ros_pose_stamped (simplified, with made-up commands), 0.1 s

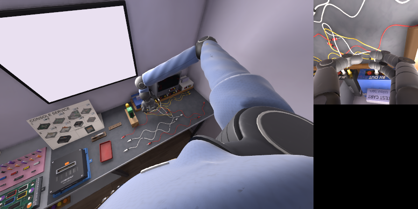R 658 -267 116, 11 -18 -98, 27 95 -14, 16, tips 0 -20 158, 15 19 160, -15 19 160. Base. Head -29 52. Camera 124 -42 927, 54 -30 -79, -48 -88 0
pose: {position: {x: 0.6584, y: -0.2670, z: 0.1157}, orientation: {x: 0.131, y: 0.986, z: -0.082, w: 0.068}}
gripper: {position: 0.0164}
thumb: {thumb_x: 0.0000, thumb_y: -0.0201, thumb_z: 0.1583}
index: {index_x: 0.0152, index_y: 0.0189, index_z: 0.1600}
middle: {middle_x: -0.0152, middle_y: 0.0187, middle_z: 0.1599}
base: {forward: 0.0000, left: 0.0000, turn_left: 0.000}
head: {pan: -0.499, tilt: 0.900}

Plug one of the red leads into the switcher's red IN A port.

pose: {position: {x: 0.6217, y: -0.3199, z: 0.1121}, orientation: {x: 0.213, y: 0.972, z: -0.077, w: 0.059}}
gripper: {position: 0.0165}
thumb: {thumb_x: 0.0000, thumb_y: -0.0201, thumb_z: 0.1584}
index: {index_x: 0.0152, index_y: 0.0192, index_z: 0.1604}
middle: {middle_x: -0.0152, middle_y: 0.0187, middle_z: 0.1598}
